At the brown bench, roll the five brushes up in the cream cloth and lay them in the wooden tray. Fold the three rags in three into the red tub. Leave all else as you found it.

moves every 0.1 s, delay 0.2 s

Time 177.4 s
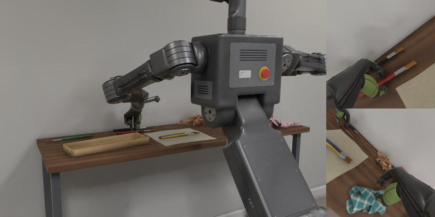C509 R594564638500600500441500581025t515527624i524566626m507567625r490540566l479539560e682508594 L470593641500600500544500410027t515475624i524432626m506432625r490460566l478461560e458532547

hold
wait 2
Lt500495500i500505500m500505500
hold
Li500505500m500505500
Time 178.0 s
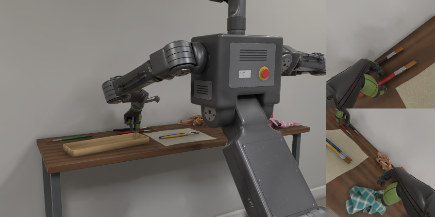C509 R594564639500600500441500581025t515527624i524566626m507567625r490540566l479539560e682508594 L470593641500600500544500410026t515474624i524433625m506433625r490460566l478461560e458532546

Lt500496500i500506500m500505500
Lt500496500i500505500m500505500
Lt500496500i500506500m500505500
Lt500496500i500506500m500505500
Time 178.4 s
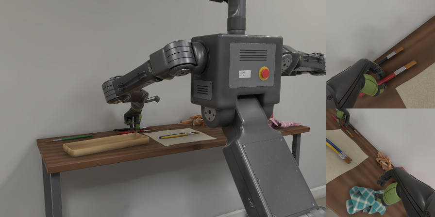C509 R594564639500600500441500581025t515527624i524566626m507567625r490540566l479539560e682508594 L470593641500600500544500410013t515468624i524440626m506440626r490460566l478461560e458532546

Lt500501500i500506500m500501500
Lt500496499i499502499m500502499
Lt501490497i498503498m500504498r500500498l501499498
Lt502484495i498504497m500506497r500500497
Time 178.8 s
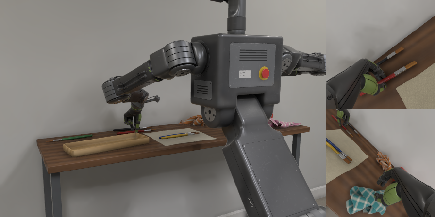C509 R594564639500600500441500581025t515527624i524566626m507567625r490540566l479539560e682508594 L470593642500600500544500410010t515469625i524444626m506442626r490460566l478461560e458532546

Ll501500497
Li499507498m500506497r500500497l500500497
Lr500500497
Lt501487496r500500497l500500498
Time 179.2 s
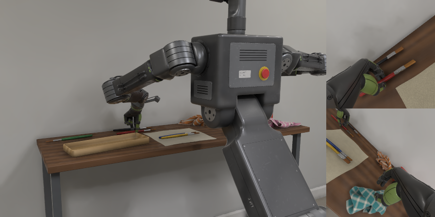C509 R594564639500600500441500581025t515527624i524566626m507567625r490540566l479539560e682508594 L470593641500600500544500410008t515466624i524443625m507442625r490460563l479461556e458532546

Lr500500497l501499498
hold
L500498499r500499497l500499498
L500493499
L500486499
